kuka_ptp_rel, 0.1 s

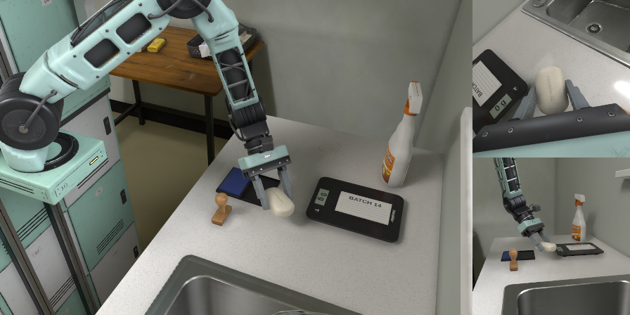R joints -37 50 7 112 99 -46 153, 675 93 70, 51 -42 -75, -63 -78 0, 54. Torso joints 817. Camera 869 -602 748, -31 73 -61, 92 39 0

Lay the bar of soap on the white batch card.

PTP_REL {A1 0.62, A2 0.57, A3 0.10, A4 -2.29, A5 -0.45, A6 0.51, A7 -2.92}
GRIP(51.2)
